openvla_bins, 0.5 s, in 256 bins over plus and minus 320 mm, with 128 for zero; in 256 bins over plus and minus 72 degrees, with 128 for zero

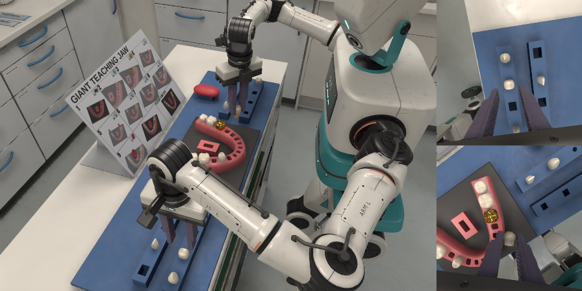R 60 -115 1058, 1 70 71, 87 -36 35, 23. L -82 210 755, 0 71 70, -95 -22 22, 38. Base. Camera 799, 0 -71 -70

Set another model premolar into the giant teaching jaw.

123 143 126 128 116 116 0 128 128 128 128 128 128 76 128 128 128
